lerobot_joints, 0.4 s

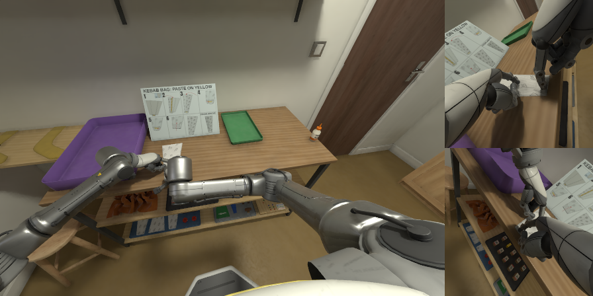R joints 45 16 -67 110 19 -90 64, 524 95 16, -7 -2 -100, 92 39 -7, 0, tips 27 85 102, 31 119 130, 6 44 71, -11 41 63. L joints 34 47 -42 107 58 -56 0, 635 180 6, 4 -5 -100, -63 78 -6, 0, tips 27 -84 102, 31 -118 131, 5 -43 69, -10 -41 64. Torso joints 700. Base. Head -14 44. Camera 133 -18 603, 70 -17 -70, -24 -97 0
{"right_j1.pos": 45.4, "right_j2.pos": 15.6, "right_j3.pos": -67.2, "right_j4.pos": 110.5, "right_j5.pos": 19.0, "right_j6.pos": -90.2, "right_j7.pos": 63.9, "right_grip.pos": 0, "right_thumb_x.pos": 27.2, "right_thumb_y.pos": 85.5, "right_thumb_z.pos": 102.0, "right_index_x.pos": 31.4, "right_index_y.pos": 119.5, "right_index_z.pos": 130.1, "right_middle_x.pos": 5.5, "right_middle_y.pos": 43.8, "right_middle_z.pos": 70.6, "right_ring_x.pos": -10.8, "right_ring_y.pos": 40.6, "right_ring_z.pos": 63.4, "left_j1.pos": 33.6, "left_j2.pos": 46.9, "left_j3.pos": -42.1, "left_j4.pos": 107.1, "left_j5.pos": 57.7, "left_j6.pos": -56.0, "left_j7.pos": -0.2, "left_grip.pos": 0, "left_thumb_x.pos": 27.1, "left_thumb_y.pos": -84.4, "left_thumb_z.pos": 101.9, "left_index_x.pos": 31.4, "left_index_y.pos": -118.4, "left_index_z.pos": 131.1, "left_middle_x.pos": 5.5, "left_middle_y.pos": -43.2, "left_middle_z.pos": 69.2, "left_ring_x.pos": -10.3, "left_ring_y.pos": -40.8, "left_ring_z.pos": 63.6, "t1.pos": 700.5, "forward.pos": 0.0, "left.pos": 0.0, "turn_left.pos": 0.0, "pan.pos": -13.7, "tilt.pos": 44.1}

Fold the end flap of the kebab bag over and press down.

{"right_j1.pos": 45.7, "right_j2.pos": 17.9, "right_j3.pos": -65.7, "right_j4.pos": 113.4, "right_j5.pos": 21.5, "right_j6.pos": -92.0, "right_j7.pos": 63.2, "right_grip.pos": 0, "right_thumb_x.pos": 27.2, "right_thumb_y.pos": 85.3, "right_thumb_z.pos": 102.1, "right_index_x.pos": 31.6, "right_index_y.pos": 117.9, "right_index_z.pos": 131.9, "right_middle_x.pos": 6.3, "right_middle_y.pos": 43.4, "right_middle_z.pos": 69.9, "right_ring_x.pos": -10.8, "right_ring_y.pos": 40.6, "right_ring_z.pos": 63.3, "left_j1.pos": 34.0, "left_j2.pos": 46.6, "left_j3.pos": -42.9, "left_j4.pos": 106.7, "left_j5.pos": 57.2, "left_j6.pos": -57.3, "left_j7.pos": 0.2, "left_grip.pos": 0, "left_thumb_x.pos": 27.0, "left_thumb_y.pos": -84.6, "left_thumb_z.pos": 102.6, "left_index_x.pos": 30.1, "left_index_y.pos": -111.1, "left_index_z.pos": 133.7, "left_middle_x.pos": 5.7, "left_middle_y.pos": -43.4, "left_middle_z.pos": 68.7, "left_ring_x.pos": -10.4, "left_ring_y.pos": -40.4, "left_ring_z.pos": 63.9, "t1.pos": 700.2, "forward.pos": 0.0, "left.pos": 0.1, "turn_left.pos": 0.0, "pan.pos": -13.7, "tilt.pos": 44.1}
